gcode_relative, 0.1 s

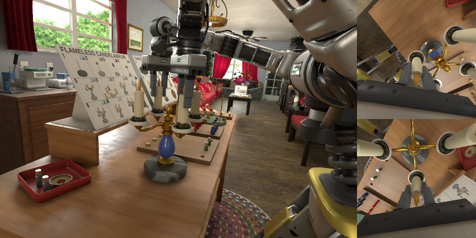R 506 -81 251, 0 0 -100, 56 83 0, 27. L 365 47 251, 0 0 -100, 72 -70 0, 27. Base. Camera 185 566 340, 34 -91 -24, -93 -36 7

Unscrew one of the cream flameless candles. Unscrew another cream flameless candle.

T1 G91 G1 X0.1 Y0.0 Z0.0 A0.2 B0.4 C11.6 S0.0
T2 G91 G1 X0.0 Y-0.3 Z0.3 A0.0 B0.0 C11.7 S0.0
